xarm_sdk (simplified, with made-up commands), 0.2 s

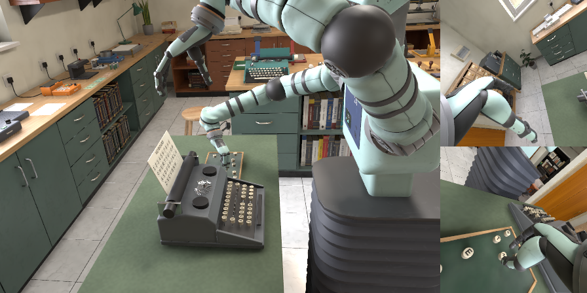R 478 -289 44, -1 1 -100, -48 88 1, 11, tips 13 23 105, 13 56 105, 6 37 63. L 469 239 545, 0 0 -100, -87 -50 0, 81, tips 13 10 103, 18 -89 104, 3 -90 105. Base. Camera 306 888 746, 14 -88 -46, -99 -12 -7
right.set_servo_cartesian([478.4, -289.2, 44.2, 179.6, -0.1, -151.1])
right.set_gripper_position(116)
right.move_thumb(12.6, 22.6, 104.6)
right.move_index(13.0, 55.5, 105.1)
right.move_middle(5.5, 36.9, 62.6)
left.set_servo_cartesian([468.6, 239.0, 544.9, 179.9, 0.0, -59.9])
left.set_gripper_position(850)
left.move_thumb(12.7, 10.3, 103.3)
left.move_index(17.8, -89.0, 104.3)
left.move_middle(3.4, -89.5, 105.2)
base.move(0.0, 0.0, 0.0)

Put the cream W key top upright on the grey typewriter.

right.set_servo_cartesian([480.3, -288.7, 42.3, 179.8, 0.0, -151.1])
right.set_gripper_position(119)
right.move_thumb(12.8, 22.8, 104.5)
right.move_index(12.9, 55.6, 105.1)
right.move_middle(5.5, 36.9, 62.7)
left.set_servo_cartesian([469.1, 239.3, 544.5, 179.8, 0.1, -59.9])
base.move(0.1, 0.0, 0.0)
